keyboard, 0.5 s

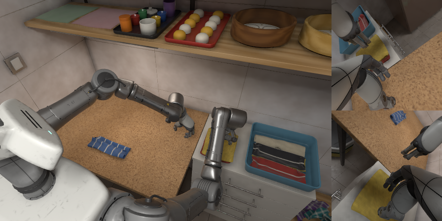R 255 880 649, 40 92 4, -85 35 40, 50, tips 13 18 134, 26 84 135, 7 84 135, -11 43 71. L 38 881 732, -31 92 25, -88 -38 29, 50, tips 13 -18 134, 26 -84 135, 7 -84 135, -11 -44 71. Base. Camera 1806, -4 69 72, 100 5 0

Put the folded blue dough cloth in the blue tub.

R> a96 f3 s12 e2 j4 L> a88 f2 s3 k5 e3 l1
